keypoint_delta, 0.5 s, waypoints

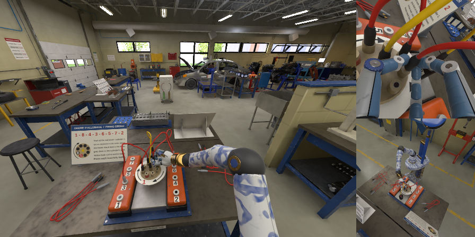R -152 574 562, -84 35 41, 43 -2 90, 10, tips 0 -20 145, 7 6 142, -8 6 143. Base. Camera 752, 0 46 89, 100 0 0

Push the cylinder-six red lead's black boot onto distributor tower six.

R501509501504501509495501490t500524487i503488497m500487497 B500500500
